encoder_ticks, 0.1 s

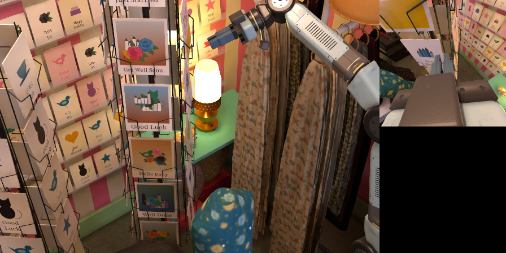R joints 12 7 18 65 53 72 -60, 756 209 1570, 39 82 -42, 90 -43 0, 7. Camera -247 1031 2389, 61 -44 -66, -60 -80 -2
2181,2128,2248,2792,2653,2865,1370,7

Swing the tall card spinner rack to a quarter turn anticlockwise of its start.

2210,2089,2233,2835,2681,2896,1345,47
